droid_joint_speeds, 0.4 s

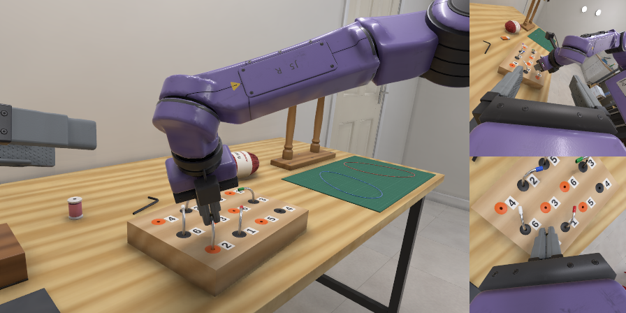R joints 99 -21 54 47 69 97 56, 579 64 92, 31 -38 -87, -37 -89 26, 5. L joints 134 56 13 86 53 -84 106, 541 283 237, 18 -96 -21, -89 -25 39, 94. Torso joints 738. Camera 157 337 327, 77 -58 -26, -59 -81 6

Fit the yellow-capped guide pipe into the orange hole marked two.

[-0.03, -0.01, -0.01, -0.02, -0.01, -0.01, 0.00, 1.00, 0.00, 0.00, 0.00, 0.00, 0.00, 0.00, 0.00, 0.00, 0.000]
